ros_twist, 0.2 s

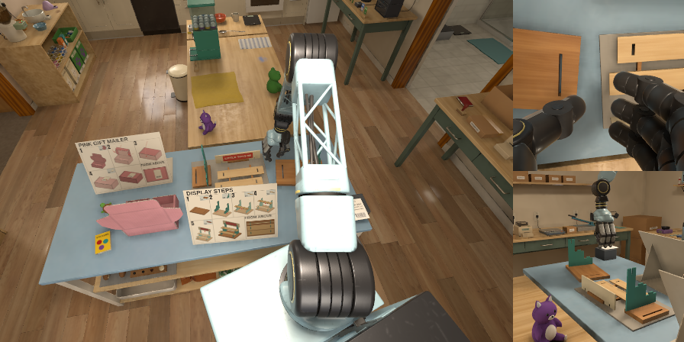R 731 -279 212, 3 10 -99, 37 92 10, 26, tips 0 -26 176, 30 23 178, 0 24 178, -30 24 178. Camera 7 171 1215, 53 -26 -81, -43 -90 0

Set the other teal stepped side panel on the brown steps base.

twist: {linear: {x: 0.106, y: 0.218, z: 0.027}, angular: {x: -0.02, y: 0.01, z: 0.07}}
gripper: {position: 0.026}
thumb: {thumb_x: 0.000, thumb_y: 0.000, thumb_z: 0.000}
index: {index_x: 0.000, index_y: 0.000, index_z: 0.000}
middle: {middle_x: 0.000, middle_y: 0.000, middle_z: 0.000}
ring: {ring_x: 0.000, ring_y: 0.000, ring_z: 0.000}
